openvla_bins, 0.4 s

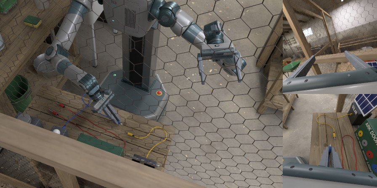R -126 136 1567, 48 73 49, -54 69 -48, 11. L 311 -56 1195, -1 85 -53, -99 6 10, 128. Base. Camera 1388, 4 -59 -81

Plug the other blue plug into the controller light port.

103 132 108 137 200 172 0 128 128 128 128 128 128 255 128 128 128
